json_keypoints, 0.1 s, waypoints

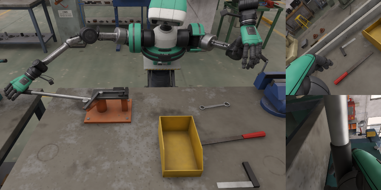R 480 -876 51, 9 -71 -69, 98 -7 20, 23, tips 15 27 125, 21 64 125, 4 65 125, -12 65 122, -27 67 109. L 566 264 327, 1 0 -100, -100 -1 -1, 96, tips 15 12 123, 21 -106 124, 4 -106 125, -13 -107 122, -28 -104 102. Camera 1270 -166 707, -77 1 -64, 1 100 0
{"right": {"points": [469.5, -790.1, 133.8, 459.5, -874.5, 46.4, 501.4, -877.3, 54.7], "thumb": [15.4, 26.7, 125.0], "index": [21.4, 64.1, 125.1], "middle": [4.2, 64.9, 125.3], "ring": [-12.4, 64.9, 121.7], "little": [-27.3, 66.9, 109.2]}, "left": {"points": [565.4, 263.9, 446.7, 508.1, 263.4, 326.4, 624.1, 264.0, 327.1], "thumb": [15.1, 12.0, 123.1], "index": [21.1, -105.7, 124.2], "middle": [4.0, -106.2, 125.3], "ring": [-12.5, -106.9, 121.5], "little": [-28.1, -104.4, 102.2]}}

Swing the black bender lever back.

{"right": {"points": [490.6, -781.2, 137.2, 481.1, -864.9, 50.7, 507.7, -868.2, 55.2], "thumb": [17.9, 37.8, 123.5], "index": [21.4, 64.3, 125.1], "middle": [4.2, 65.1, 125.4], "little": [-27.0, 67.0, 109.2]}, "left": {"points": [566.4, 262.9, 446.5, 508.4, 262.9, 326.5, 624.4, 262.9, 326.5]}}
